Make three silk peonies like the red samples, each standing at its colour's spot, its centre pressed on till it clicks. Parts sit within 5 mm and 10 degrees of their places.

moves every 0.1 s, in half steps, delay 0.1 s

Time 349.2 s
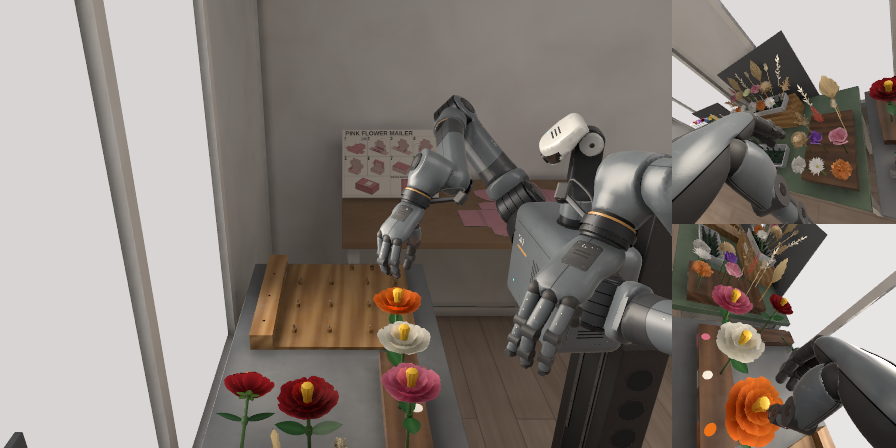C525 R534650514500600501428501430028t517525624i525569625m506569624r487540567e579594617 L568612399500600500580500560096t517513622i529394623m506393625r482393621e649626403

R498498513t500492500i501509500m500508500
R499496526500502500500t500486500i501514500m500513500
R495492551500508500500t500483500i502517500m500516500
R493486574500514500500t500482500i502517500m500518500
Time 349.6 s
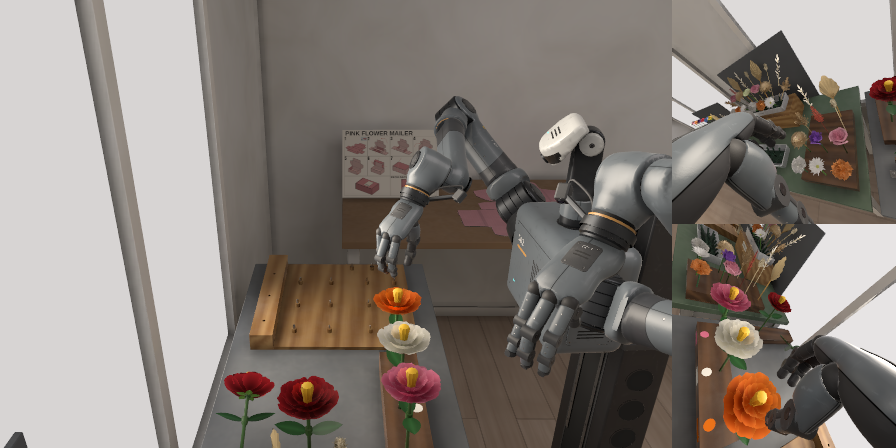C525 R534650518500600501428501431047t517515624i526579625m506579625r487540567e580595620 L568612399500600500580500560096t517513622i529394623m506393625r482393621e649626403

R491482593500520500500t500486500i501513500m500514500e558526555
R492482600500522500500
R491482602500524500500
R491482602502524501500
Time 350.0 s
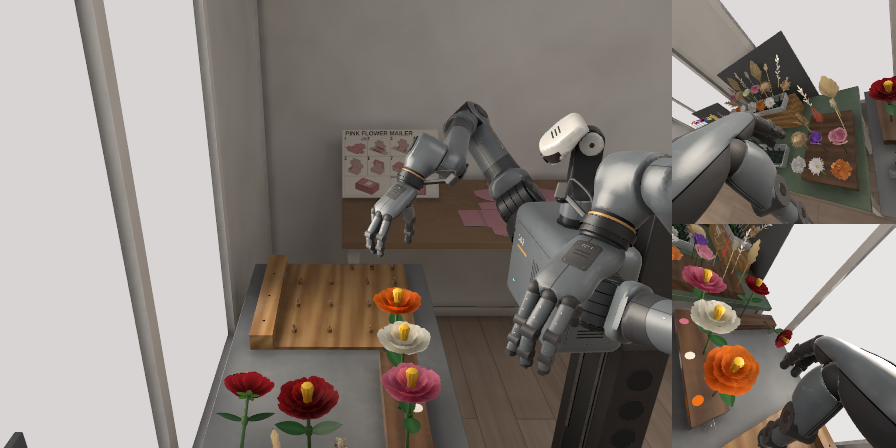C525 R532646537500600500418500442079t516499624i528594625m506595625r487540567e592602631 L568612399500600500580500560096t517513622i529394623m506393625r482393621e649626403

R491484593503522499500
R491486582503520499500
R493486565503514499500
R495490551500510500500
